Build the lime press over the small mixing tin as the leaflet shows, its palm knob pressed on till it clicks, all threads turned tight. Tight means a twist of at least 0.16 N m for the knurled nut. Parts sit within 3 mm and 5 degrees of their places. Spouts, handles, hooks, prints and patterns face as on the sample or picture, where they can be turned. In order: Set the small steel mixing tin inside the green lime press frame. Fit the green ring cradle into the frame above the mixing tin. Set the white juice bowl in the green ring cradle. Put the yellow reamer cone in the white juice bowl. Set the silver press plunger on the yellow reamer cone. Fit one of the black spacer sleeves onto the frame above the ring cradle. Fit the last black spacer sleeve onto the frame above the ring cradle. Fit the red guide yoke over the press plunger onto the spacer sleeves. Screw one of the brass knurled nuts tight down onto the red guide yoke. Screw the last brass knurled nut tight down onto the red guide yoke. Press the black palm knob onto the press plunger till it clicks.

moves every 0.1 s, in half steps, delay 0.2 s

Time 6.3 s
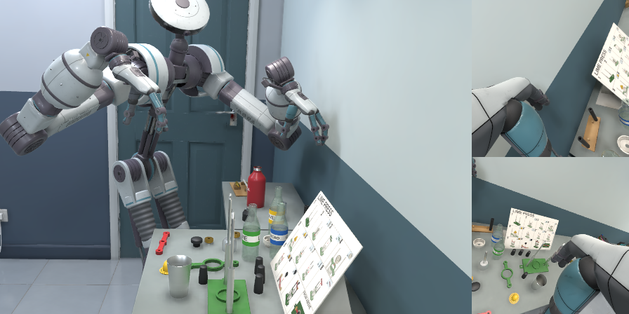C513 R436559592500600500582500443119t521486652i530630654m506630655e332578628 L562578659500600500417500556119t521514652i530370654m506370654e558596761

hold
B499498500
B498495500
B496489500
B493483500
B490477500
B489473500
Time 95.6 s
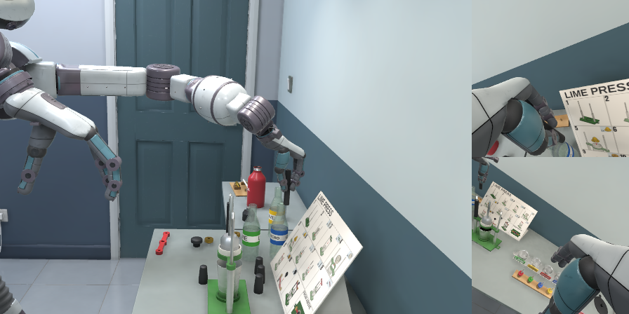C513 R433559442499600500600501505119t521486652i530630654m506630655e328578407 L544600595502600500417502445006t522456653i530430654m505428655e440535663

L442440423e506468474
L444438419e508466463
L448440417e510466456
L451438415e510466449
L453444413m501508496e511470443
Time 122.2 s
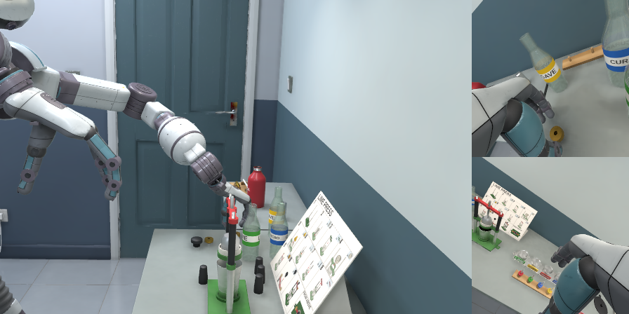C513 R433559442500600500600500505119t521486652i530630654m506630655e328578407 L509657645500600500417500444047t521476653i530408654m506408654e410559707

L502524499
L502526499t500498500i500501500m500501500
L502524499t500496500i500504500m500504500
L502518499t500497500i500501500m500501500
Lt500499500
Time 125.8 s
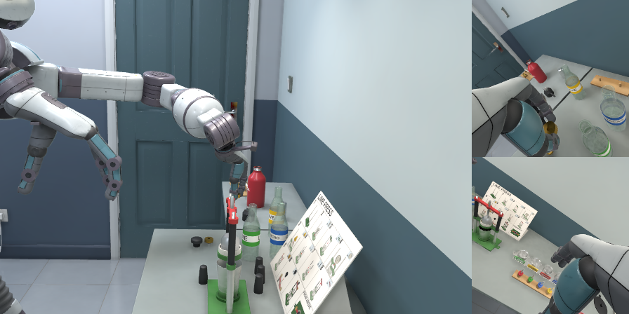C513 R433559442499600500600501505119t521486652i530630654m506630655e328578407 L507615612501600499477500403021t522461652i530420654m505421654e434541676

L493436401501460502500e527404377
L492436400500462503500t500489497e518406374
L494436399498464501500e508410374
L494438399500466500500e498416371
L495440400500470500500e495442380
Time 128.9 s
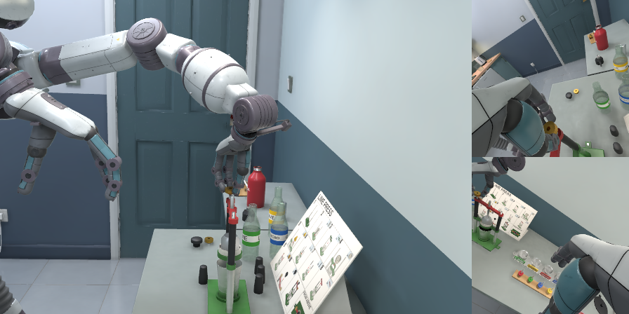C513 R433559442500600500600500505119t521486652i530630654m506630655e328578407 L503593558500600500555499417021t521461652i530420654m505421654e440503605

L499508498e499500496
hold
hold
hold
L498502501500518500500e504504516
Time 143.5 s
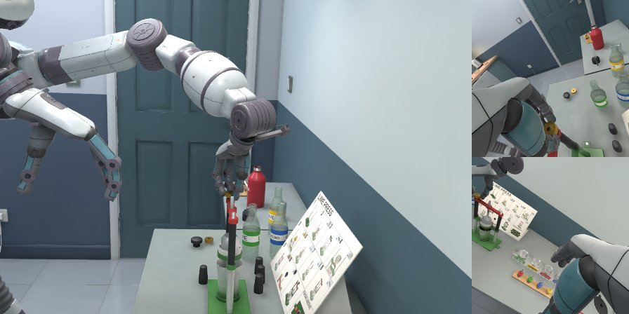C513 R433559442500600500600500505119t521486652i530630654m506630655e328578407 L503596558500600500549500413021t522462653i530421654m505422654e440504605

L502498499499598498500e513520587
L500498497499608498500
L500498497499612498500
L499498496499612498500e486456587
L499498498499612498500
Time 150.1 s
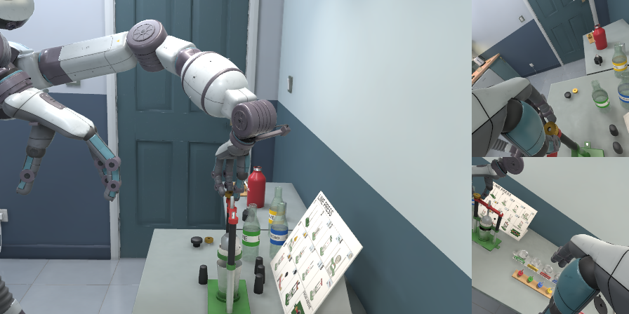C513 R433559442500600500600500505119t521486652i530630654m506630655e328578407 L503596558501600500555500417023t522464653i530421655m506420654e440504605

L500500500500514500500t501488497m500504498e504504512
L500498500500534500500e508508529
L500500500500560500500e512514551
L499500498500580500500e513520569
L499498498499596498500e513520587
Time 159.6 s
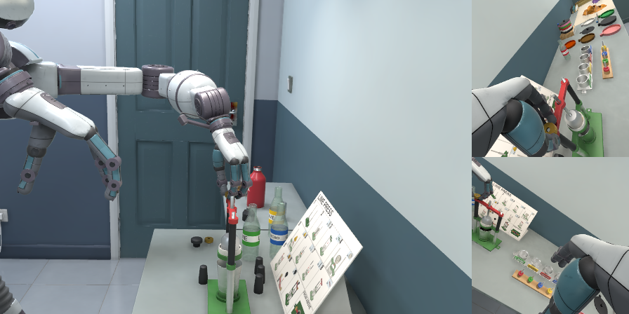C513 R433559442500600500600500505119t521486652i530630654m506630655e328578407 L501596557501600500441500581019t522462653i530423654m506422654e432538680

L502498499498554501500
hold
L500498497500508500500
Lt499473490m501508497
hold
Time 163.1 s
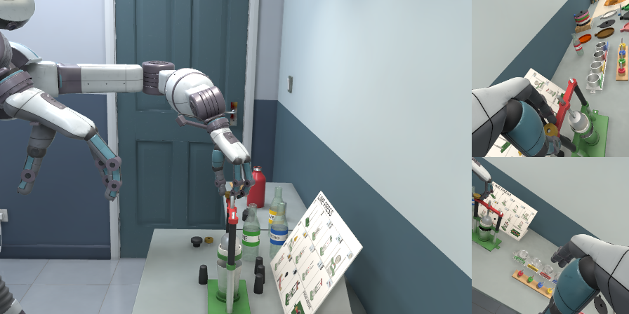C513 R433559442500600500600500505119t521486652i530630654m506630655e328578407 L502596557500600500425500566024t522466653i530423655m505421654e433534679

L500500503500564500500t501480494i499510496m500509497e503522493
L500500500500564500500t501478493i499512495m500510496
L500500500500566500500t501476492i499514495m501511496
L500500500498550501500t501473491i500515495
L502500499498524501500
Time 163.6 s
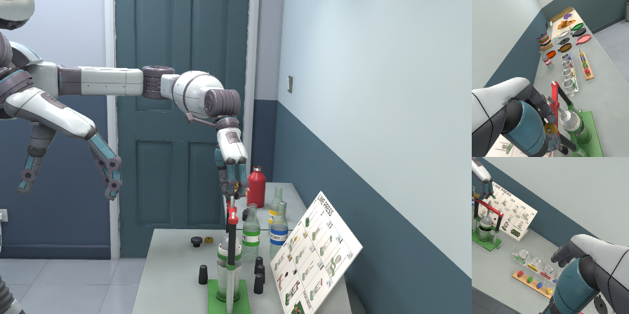C513 R433559442500600500600500505119t521486652i530630654m506630655e328578407 L501596557501600500463500593019t523462653i530424654m505423655e433539678

Lm501511496
hold
L500500497501500502500
L499500498501514502500
L500500500500536500500e511510475
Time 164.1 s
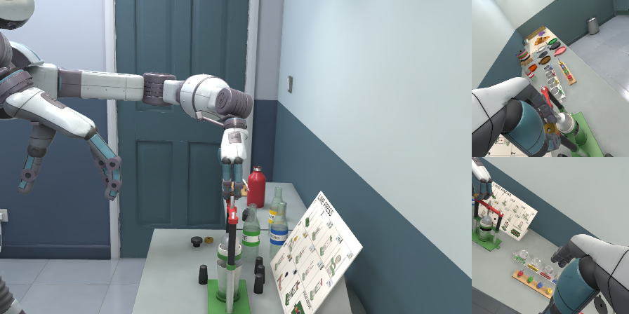C513 R433559442500600500600500505119t521486652i530630654m506630655e328578407 L501596558501600499485501599018t523462653i531425654m506423655e434543675

L500500500500552500500
L500500500500556500500
L500502500501558502500
L500500500501558502500e520504439
L500500497503544500500
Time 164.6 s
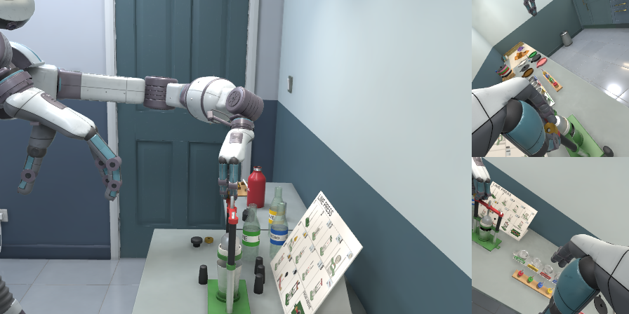C513 R433559442500600500600500505119t521486652i530630654m506630655e328578407 L501596558501600499516501599018t523462653i531425654m506423655e437547669

hold
L499500498
L499500498500500500500
Li498513495m500511495
Lt500475491i499512495m500510495
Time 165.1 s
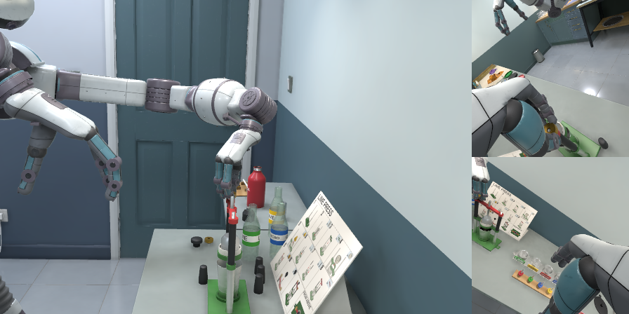C513 R433559442499600500600501505119t521486652i530630654m506630655e328578407 L501596558501600500544500590018t523462653i531425654m506423655e440547660

Lt500488497i499506498m500505498
Lt500501500i501500500m501500500
Lm501499500
Li501499500m501499500
L500502500501488502500t500499500i500499500m500499500
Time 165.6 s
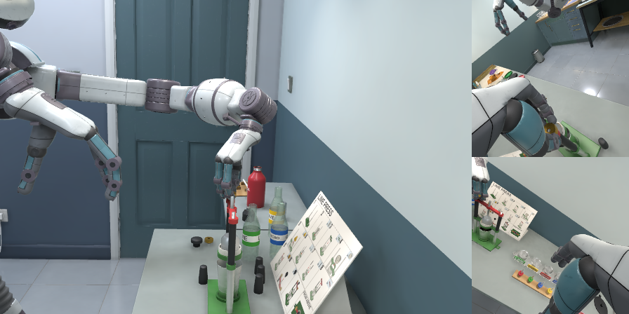C513 R433559442500600500600500505119t521486652i530630654m506630655e328578407 L501596558501600499544500590020t524464653i530424654m505423655e440547660

L500502500501472502500t500500499i500498500m500498500
L499502498500448500500t499504499i500494500m500493500e484492553
L499500498499426498500t498505500i499491501m500492500
L499498498499418498500t498505500i499494501m500495500e474458573
L499498498499422498500t499501500
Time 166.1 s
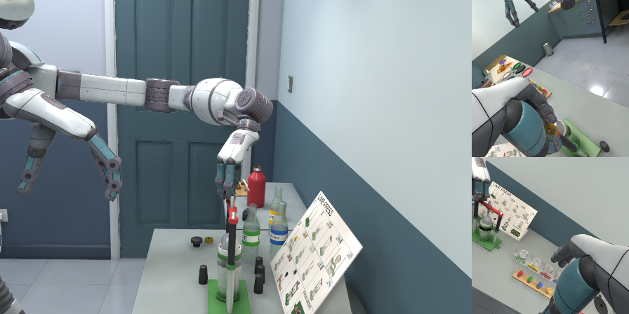C513 R433560442500600500600500505119t521486652i530630654m506630655e328578407 L501596558500600500526499597026t523467653i531421654m506420655e438547665

L499498498499428498500e482442543
L499504498497430500500t500498500
L502500499497430500500
L500502497499432498500m500501500e495494511
L500500497500432497500e500532503
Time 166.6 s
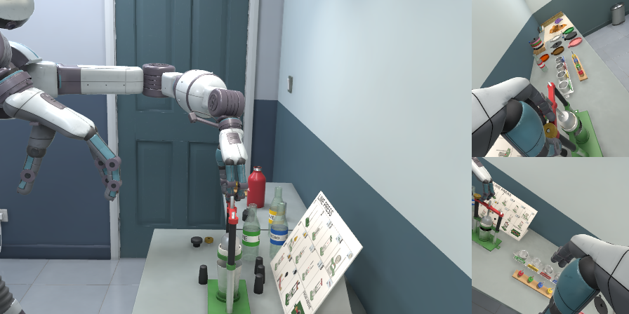C513 R433559442500600500600500505119t521486652i530630654m506630655e328578407 L501596557500600500460500592034t522470653i530416655m506415655e433535678

L502502499500428500500
L504498499500422500500
L504500499502416499500
L502502496503406498500
L503500498504398499500e533496419
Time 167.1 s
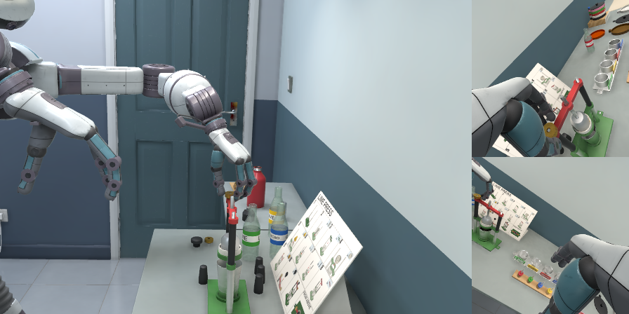C513 R433559442500600500600500505119t521486652i530630654m506630655e328578407 L502596557499600499413500550033t522469653i530416655m506415655e434536677

L503500498503392500500e536494403
L504500499503388500500
L503502500504386499500e532498383
L501502502506386501500e527456377
L501500502506388501500e518414374
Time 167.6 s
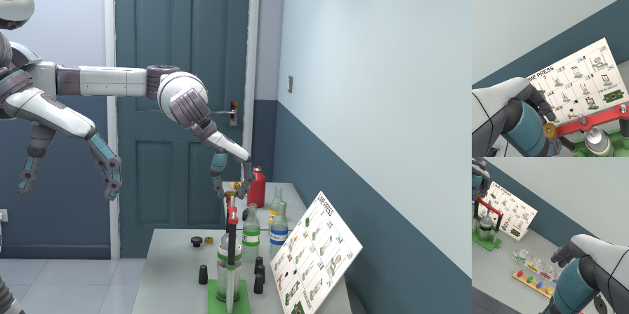C513 R433559442499600500600501505119t521486652i530630654m506630655e328578407 L502596557500600497407499463033t522469653i530416655m506415655e441537658

L501496502506388501500e508402374
L500496503504388502500e500410377
L501498504502388503500e498446391
L505496504501392502500
L507498503502406503500t508497501i500503500m500502500e500520438
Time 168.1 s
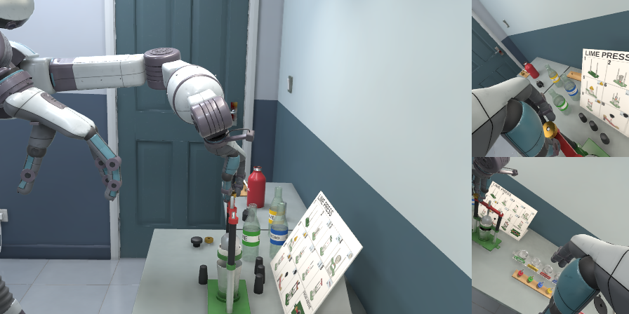C513 R433559442499600500600501505119t521486652i530630654m506630655e328578407 L502597557501600499480499402034t518470653i530416655m506415655e445520629

L504502502502436503500t505494501i500506500m500505500e490466438
L500500500501464502500t501491500i500506500m500505500e482420437
L497498502501478502500t501495500i500506500m500505500e479424444
L496498501501480502500i500505500m500500499e480446448
L500498500500486500500t501489497i499507498m500503499e485462459
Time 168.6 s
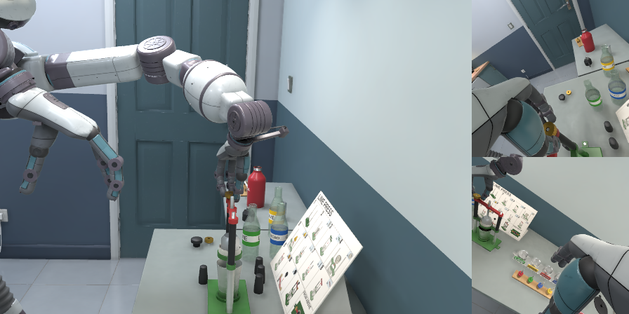C513 R434559442499600500600501505119t521486652i530630654m506630655e328578407 L503596558501600500547499412024t521464654i530420655m506419655e443512612

L500498500500492500500t501478493i499513495m500506497
Lt502475492i499516494m500508498
Lt501481494i500513495m500505498
L498498501500510500500t501478493i499514495m501505498
L500498500500528500500t502476492i499515495m501506498e505504521
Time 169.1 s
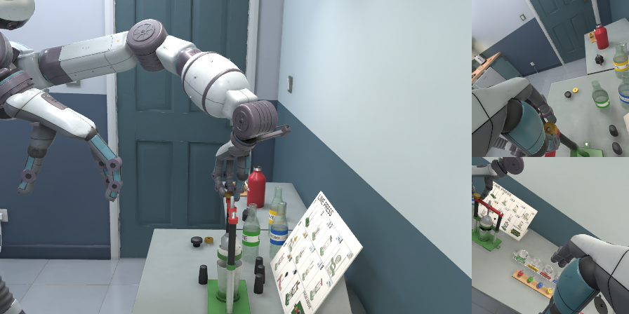C513 R433560442499600500600501505119t521486652i530630654m506630655e328578407 L503596558501600500556500417020t522462653i530423655m506422654e440504604

L499498498500550500500t502473490i499517494m501507497e510512545
L499498498498574501500e513518567
L499498498498592501500e513524584
L499498498499604498500e507506589
L499498498499610498500
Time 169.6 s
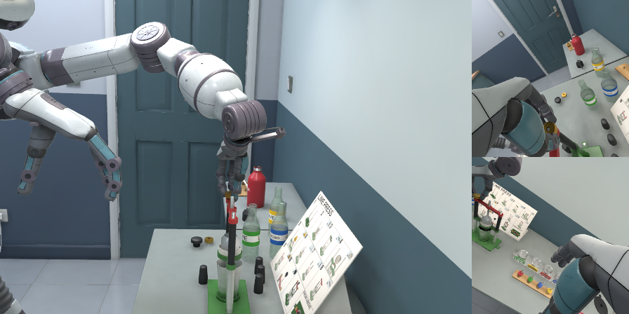C513 R433559442500600500600500505119t521486652i530630654m506630655e328578407 L503596558500600500527500404019t522461653i530423655m506422654e442506612

L499498498500612497500e490460581
L499498498499612498500e484456588
L499498498499612498500
L499498498500612500500e480478606
L498496501497612500500e478490610
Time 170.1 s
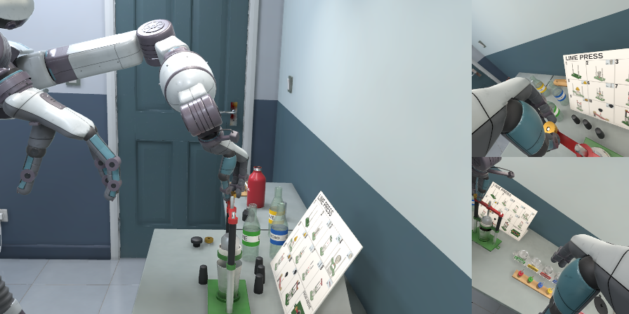C513 R433559442500600500600500505119t521486652i530630654m506630655e328578407 L503596557500600500437500422019t522461653i530423655m506422654e441501633

L498496501497610500500e475498612
L498498501497608500500e474508607
L500496500497602500500
L500496500496588501500e480514571
L500496500496576501500
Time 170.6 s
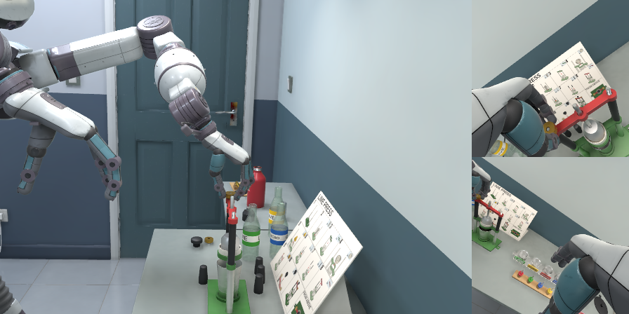C513 R433559442500600500600500505119t521486652i530630654m506630655e328578407 L502597557500600501400500507019t521461653i530423654m506422654e435499658

L499496498497564500500
L498496497497554500500t499474491i500519493
L499496496498536501500
hold
Lt492475491m500504499
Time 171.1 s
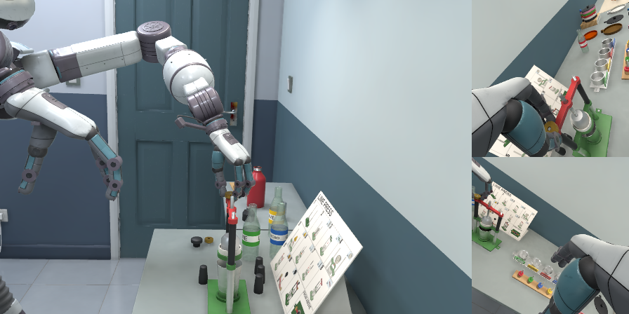C513 R433559442500600500600500505119t521486652i530630654m506630655e328578407 L502596558501600501424501565019t527461653i528420655m506424653e432503671

hold
Lt495478493i501519494m500503499
L494496492t496489497i501509498m500501499
Lt501500500i500499500m500500499e500498497
Lt500501500m500499500
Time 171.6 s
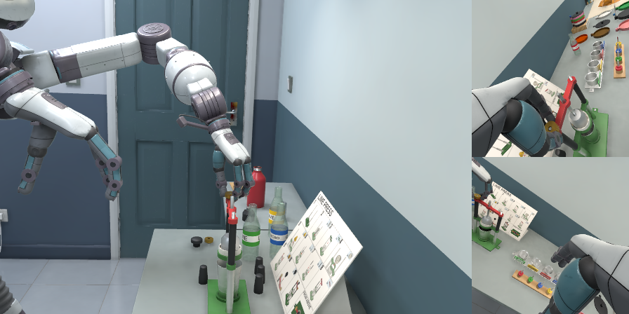C513 R433559442500600500600500505119t521486652i530630654m506630655e328578407 L502596558501600501428501569019t528462653i528420655m506425653e432504671

Li500499500
Lt500500499i500499500m500499500
Lt501501500i500499500m501498500
Lt501503499i500496499m501496499
Li500497500m501496499
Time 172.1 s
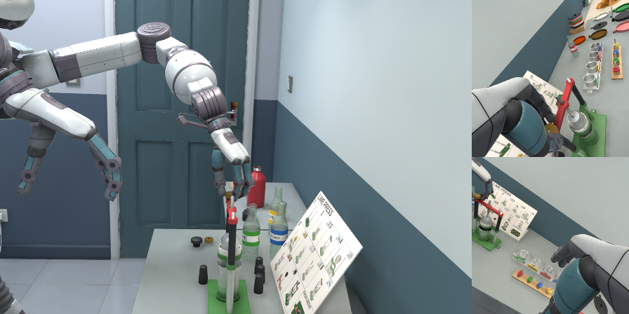C513 R433559442500600500600500505119t521486652i530630654m506630655e328578407 L501596557501600500429501570024t528464653i528418655m506422654e432503671

Lt500502500
Lt497501501i501500500m499499501
Lt495501501m499499502
Lt495501500i502501499
Lt496500500i501501500m500499501
Li501501500
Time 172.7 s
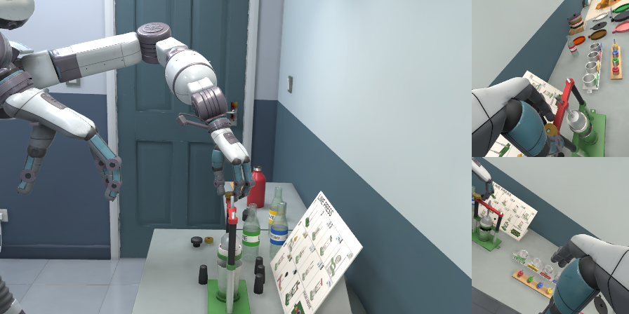C513 R433559442500600500600500505119t521486652i530630654m506630655e328578407 L501596557501600500429500570031t526467653i528415655m506417654e432504671

Lt498500500
hold
L501500502
hold
L501502502
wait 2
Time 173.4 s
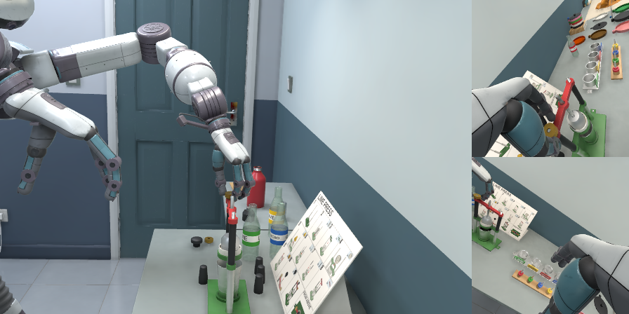C513 R433559442500600500600500505119t521486652i530630654m506630655e328578407 L502596557501600500429500570031t521468653i530416655m506417655e432504671

hold
L500486500t500502500i500498500m500497500
L500470500t500506500i500494500m500494500
L500442500t500506500i500494500m500493500e489472505
L496428505t500501500i500499500m500499500e484464509
L493438535500498500500t500501500i500499500m500499500e471466535
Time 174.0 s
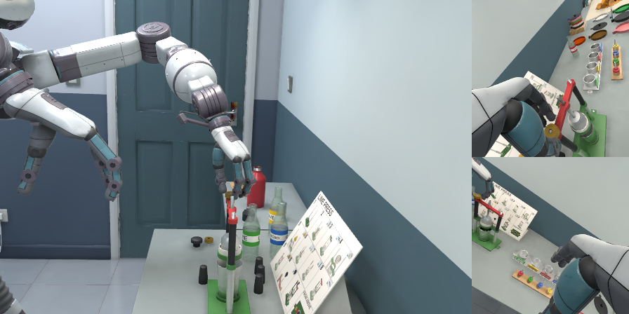C513 R433559442500600500600500505119t521486652i530630654m506630655e328578407 L502593557501600500429500570035t521470653i530414655m506414655e431503672

L486472569t500503500i500497500m500498500e464486560
L481512593e460506578
L480538598500498500500e461522580
L478556597m500499500e462530577
L479558591e461532572
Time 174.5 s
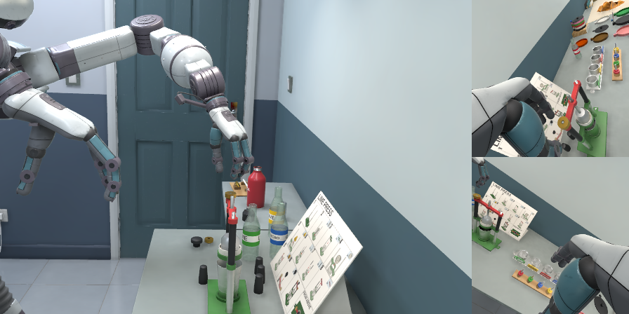C513 R433560441500600500600500505119t521486652i530630654m506630655e328578407 L499583566501600500428501570044t521474653i530410655m506410655e424497682

L479564587501498502500e464532563
L480568586e464538560
L482570584e465536555
L484572583498498501500e464538553
L482576582e467540546
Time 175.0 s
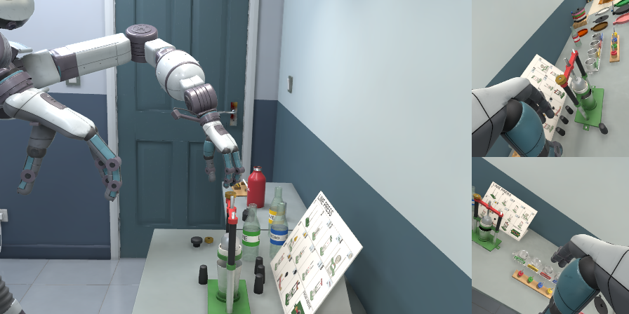C513 R433559442500600500600500505119t521486652i530630654m506630655e328578407 L494599592501600500427501569047t521476653i530408655m506408655e415506700

L482578577500498500500e465548547
L482578574e462568550
L482584574e461572548
L484584573e465556537
L486586569500498500500e471542528
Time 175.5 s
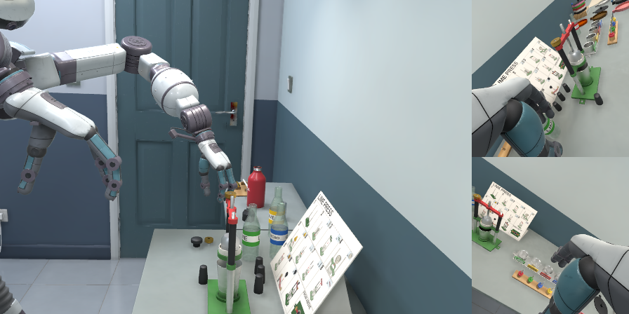C513 R433559442500600500600500505119t521486652i530630654m506630655e328578407 L489618613501600500426501568047t521476653i530408655m506408655e405518713

L484592560e480542520
L489594553500498500500e480558517
L493596535e489572508
L496594518500498500500e498566501
L497574507502498499500e507550493
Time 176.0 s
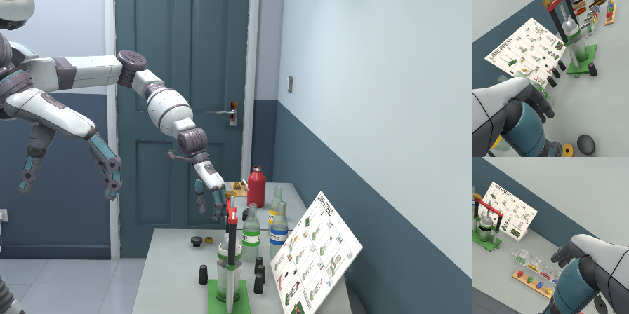C513 R433559442500600500600500505119t521486652i530630654m506630655e328578407 L485641629501600500426501567047t521476653i530408655m506408655e398532721

L501546502e507528493
L502516499
L496510498
hold
hold
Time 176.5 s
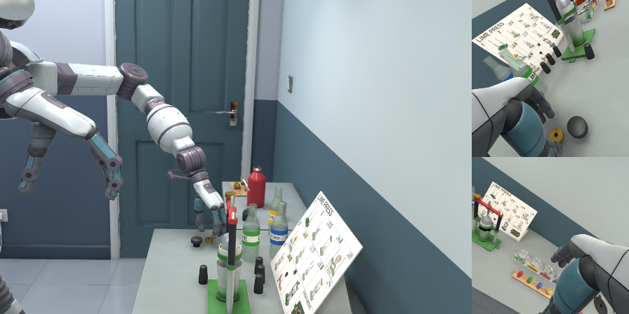C513 R433559442500600500600500505119t521486652i530630654m506630655e328578407 L485657632501600500425500566047t521476653i530408655m506408655e399543720

L501514502
L503528500t500498500i500502500m500502500
L500534500m500501500
L500526500t501494499i500504499m500502499
L500516500t500497500i500503500m500503500
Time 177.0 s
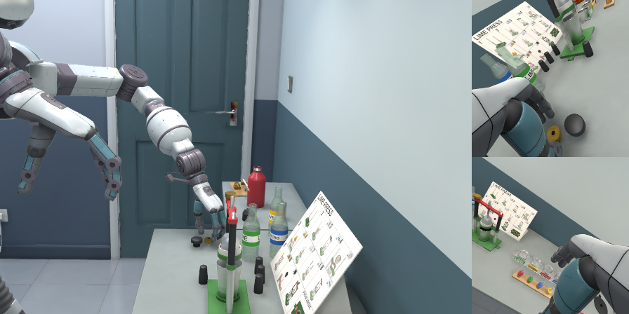C513 R433559442500600500600500505119t521486652i530630654m506630655e328578407 L485659632501600500425500566047t521476653i530408655m506408655e399545719

L500508500t500495500i500506500m500506500
Lt500493500i500508500m500509500
Lt500490500i500510500m500511500
Lt500498500i500502500m500501500
Lt500493498i500504499m500502499
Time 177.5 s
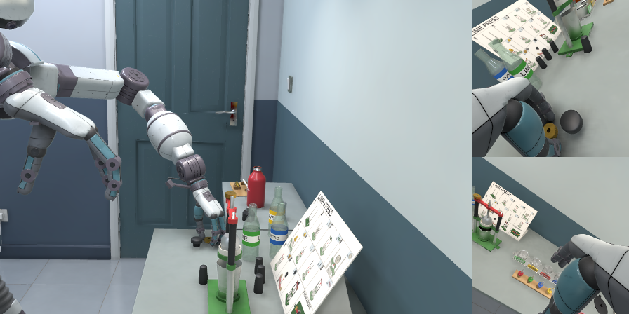C513 R433559442500600500600500505119t521486652i530630654m506630655e328578407 L485664632501600500425501566034t522469653i530415655m506415654e400547718

Lt501488497i500507498m500503499
Lt501486497i500509498m500506499
Lt500492499i500506499m500504499
Lt500494499
hold
